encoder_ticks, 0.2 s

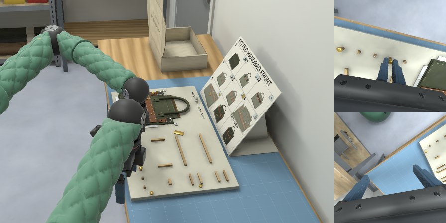R joints 109 23 -85 106 -70 97 -95, 637 75 247, 0 0 -100, 0 100 0, 110. L joints 121 85 -116 126 94 -92 62, 561 487 49, 0 0 -100, -37 93 0, 11. Torso joints 488. Base. Camera 865 -775 1101, -13 80 -58, 98 18 4
3292,2309,1082,3256,1257,3149,970,110,3422,3012,725,3479,3122,1001,2757,11,488,0,0,2048

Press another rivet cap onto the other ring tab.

3292,2309,1082,3256,1257,3149,970,110,3430,3016,744,3459,3136,977,2736,0,488,0,0,2048
